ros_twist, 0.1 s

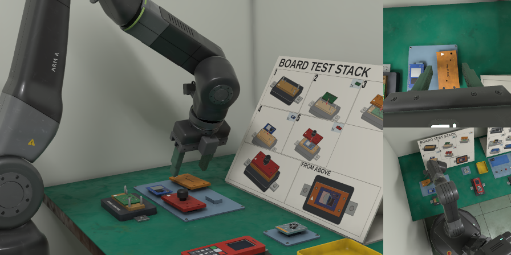R 460 -124 47, 25 47 -85, 88 -47 0, 61. Camera -600 -779 392, 84 51 -20, 51 -86 -4

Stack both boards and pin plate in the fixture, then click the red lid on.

twist: {linear: {x: -0.003, y: -0.002, z: -0.056}, angular: {x: 0.00, y: 0.00, z: 0.00}}
gripper: {position: 0.061}
